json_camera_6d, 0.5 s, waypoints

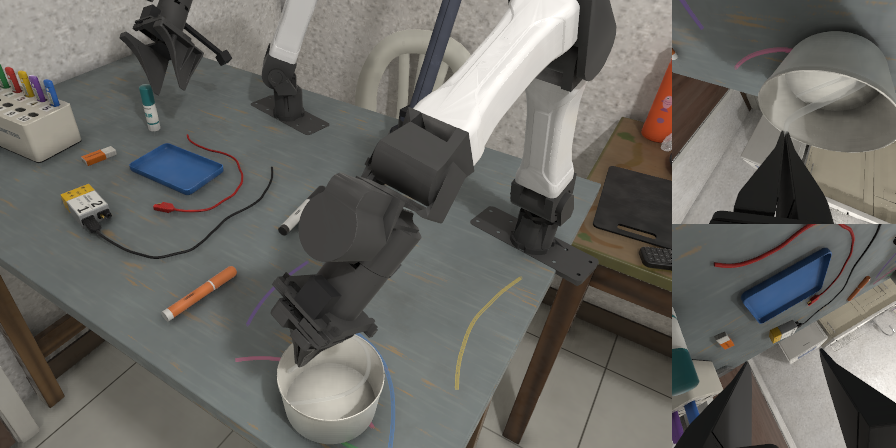R -315 -262 1031, -21 95 -25, 81 2 -58, 75. L -34 146 593, -58 77 27, 66 64 -39, 2. Camera 576, 1 -77 -63
{"right": {"position": [-0.315, -0.262, 1.031], "rotation": [0.547, 0.322, 0.773, 0.811, 0.024, -0.584], "gripper": 0.075}, "left": {"position": [-0.034, 0.146, 0.593], "rotation": [0.475, 0.044, 0.879, 0.664, 0.637, -0.391], "gripper": 0.002}}

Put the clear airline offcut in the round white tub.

{"right": {"position": [-0.315, -0.262, 1.031], "rotation": [0.547, 0.322, 0.773, 0.811, 0.024, -0.584], "gripper": 0.075}, "left": {"position": [-0.033, 0.166, 0.630], "rotation": [0.482, -0.004, 0.876, 0.654, 0.667, -0.357], "gripper": 0.000}}
